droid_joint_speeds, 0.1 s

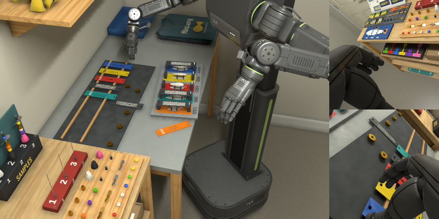R joints -30 51 22 91 94 -63 -74, 326 -461 909, 1 2 -100, 67 74 2, 48, tips 12 9 105, 20 69 105, 5 70 105, -8 33 56, -18 33 49. L joints 117 104 -102 136 -109 77 -137, 380 388 1207, 0 0 -100, -99 -17 0, 81, tips 13 10 103, 18 -89 104, 3 -90 105, -11 -90 102, -24 -88 86. Torso joints 874. Base. Camera 958 1016 1963, -35 -65 -67, -87 49 -2

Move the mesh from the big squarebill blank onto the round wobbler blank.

[-0.87, -0.53, 0.37, 0.89, -0.24, 0.15, -0.01, 0.40, 0.000, 0.000, 0.000, 0.000, 0.000, 0.000, 0.000, 0.000, 0.000, 0.000, 0.000, 0.000, 0.000, 0.000, 0.000, 0.00, 0.01, 0.00, 0.01, 0.00, 0.00, 0.00, 0.00, 0.000, 0.000, 0.000, 0.000, 0.000, 0.000, 0.000, 0.000, 0.000, 0.000, 0.000, 0.000, 0.000, 0.000, 0.000, 0.000, 0.000, 0.000, 0.00]
